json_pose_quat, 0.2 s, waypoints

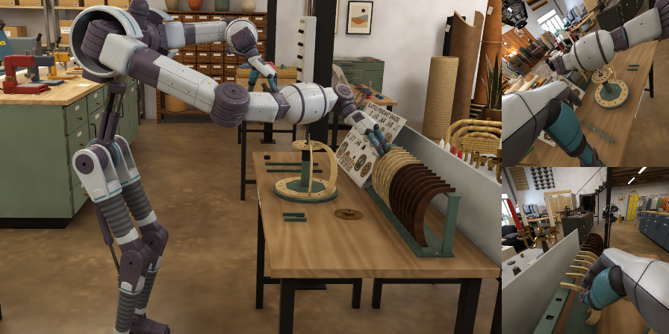R 987 -49 997, 58 3 -81, 19 -98 9, 1, tips 22 49 153, 30 70 154, 6 70 154. L 517 156 1121, -1 1 -100, -93 37 1, 86, tips 21 14 152, 22 -130 153, 9 -54 93. Base. Camera 880 -1812 1437, -19 94 -29, 98 21 2
{"right": {"position": [0.987, -0.049, 0.997], "rotation": [0.016, 0.946, 0.103, 0.306], "gripper": 0.001, "thumb": [0.022, 0.049, 0.153], "index": [0.030, 0.070, 0.154], "middle": [0.006, 0.070, 0.154]}, "left": {"position": [0.517, 0.156, 1.121], "rotation": [0.000, 0.562, -0.827, -0.006], "gripper": 0.086, "thumb": [0.021, 0.014, 0.152], "index": [0.022, -0.130, 0.153], "middle": [0.009, -0.054, 0.093]}, "base": [0.000, 0.000, 0.000]}

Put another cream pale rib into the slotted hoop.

{"right": {"position": [0.987, -0.049, 1.000], "gripper": 0.000, "thumb": [0.022, 0.058, 0.150], "index": [0.029, 0.063, 0.152], "middle": [0.006, 0.068, 0.153]}, "left": {"rotation": [0.001, 0.563, -0.827, -0.006], "thumb": [0.021, 0.014, 0.151]}}
